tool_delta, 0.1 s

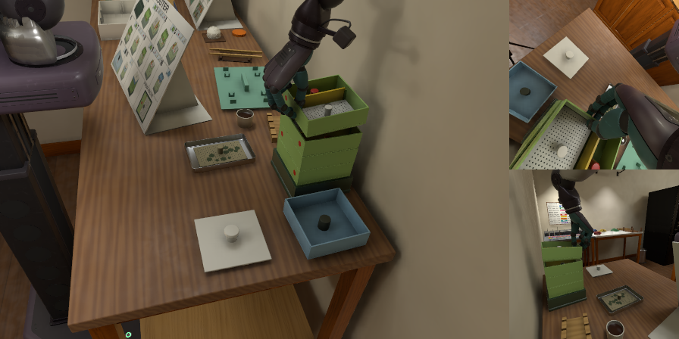R 105 422 658, 33 93 14, -88 36 -31, 0, tips 14 40 124, 23 53 125, 5 53 125, -10 43 56, -22 42 51. Base. Camera 625, 4 67 74, 100 -6 0

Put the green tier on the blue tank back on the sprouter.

R501503505500499500500t502523490i498491496m500491495r500500500l500500500
